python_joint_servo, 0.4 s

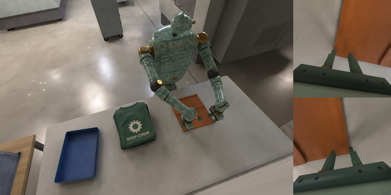R joints 91 8 -116 51 -98 76 -68, 596 -110 829, 1 1 -100, 100 -4 0, 41. L joints 63 4 -41 48 73 -114 -27, 603 130 828, -1 0 -100, -100 3 1, 38. Torso joints 324. Base. Camera 971 -475 1853, -60 13 -79, 31 95 -7
right.servo_j([1.585, 0.147, -2.031, 0.882, -1.715, 1.322, -1.192])
right.gripper.move(0.041)
left.servo_j([1.098, 0.069, -0.722, 0.833, 1.278, -1.997, -0.478])
left.gripper.move(0.038)
torso.move(0.324)
base.move(0.000, 0.000, 0.000)

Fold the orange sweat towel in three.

right.servo_j([1.558, 0.132, -2.030, 0.829, -1.710, 1.313, -1.230])
left.servo_j([1.110, 0.052, -0.733, 0.767, 1.248, -1.946, -0.514])
